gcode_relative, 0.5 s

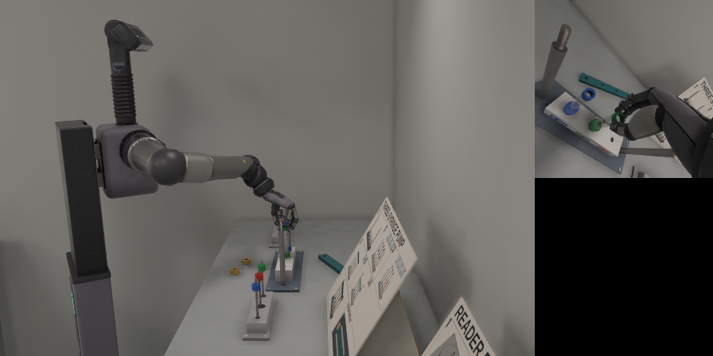R 408 -353 134, -1 2 -100, 81 -59 -2, 14, tips 12 27 105, 21 53 105, 5 54 106, -9 36 47. Base. Camera -221 -1709 604, 39 90 -21, 91 -40 -4

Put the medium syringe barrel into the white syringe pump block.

G91 G1 X0.7 Y0.6 Z-0.1 A-0.1 B-0.3 C-32.2 S18.9
M100 (thumb) -2.5 -16.0 4.1
M100 (index) 1.3 9.7 2.1
M100 (middle) 0.1 10.3 2.7
